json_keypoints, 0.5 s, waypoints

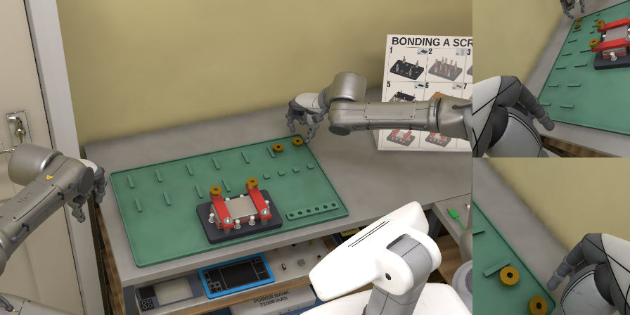R 798 -228 898, 2 1 -100, 94 35 2, 20, tips 14 25 134, 17 76 135, 7 47 80, -11 44 71. L 608 338 998, 0 0 -100, -71 71 0, 26, tips 14 -21 134, 16 -81 136, 6 -46 80, -11 -43 71. Base. Camera -351 408 2049, 67 -27 -69, -33 -94 5
{"right": {"points": [796.2, -228.8, 1018.4, 779.0, -235.1, 898.0, 817.0, -221.0, 898.7], "thumb": [14.4, 25.1, 133.9], "index": [16.6, 76.3, 135.2], "middle": [6.9, 47.2, 80.1], "ring": [-10.8, 43.5, 71.3]}, "left": {"points": [607.5, 338.4, 1117.9, 591.3, 354.5, 997.8, 624.2, 321.8, 997.9], "thumb": [13.7, -20.9, 134.2], "index": [16.1, -80.6, 135.9], "middle": [6.2, -46.5, 80.2], "ring": [-10.6, -43.4, 71.3]}, "base": [0.0, 0.0, 0.000]}

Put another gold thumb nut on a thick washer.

{"right": {"points": [796.4, -228.9, 1007.7, 779.4, -235.0, 887.4, 817.1, -221.0, 888.0], "thumb": [14.3, 25.7, 133.8], "index": [16.6, 76.4, 135.2], "middle": [6.1, 47.2, 80.3], "ring": [-11.1, 43.5, 71.5]}, "left": {"points": [607.0, 337.2, 1117.8, 590.9, 353.2, 997.8, 623.5, 320.7, 997.9], "thumb": [14.0, -20.8, 134.3], "index": [15.8, -80.1, 135.9], "middle": [6.2, -46.6, 80.5], "ring": [-10.6, -43.4, 71.4]}, "base": [-0.1, -0.1, 0.000]}
